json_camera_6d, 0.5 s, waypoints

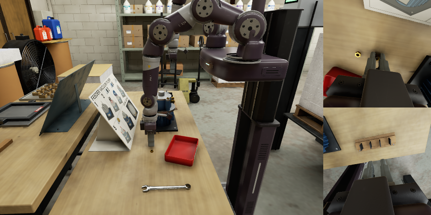R 73 -250 1315, 0 92 40, -4 -40 92, 20. L -49 167 912, 2 92 40, -4 -39 92, 12. Base. Camera 534, -1 -92 -40
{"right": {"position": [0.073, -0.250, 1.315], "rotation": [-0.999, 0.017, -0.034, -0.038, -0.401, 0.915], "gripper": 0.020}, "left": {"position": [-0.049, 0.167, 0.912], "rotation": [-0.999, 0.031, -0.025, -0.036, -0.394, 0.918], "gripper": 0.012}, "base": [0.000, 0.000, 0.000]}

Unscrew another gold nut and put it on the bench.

{"right": {"position": [0.074, -0.250, 1.315], "rotation": [-1.000, 0.018, -0.024, -0.029, -0.399, 0.916], "gripper": 0.021}, "left": {"position": [-0.049, 0.173, 0.914], "rotation": [-0.999, 0.027, -0.028, -0.036, -0.394, 0.918], "gripper": 0.000}, "base": [0.000, 0.000, 0.000]}
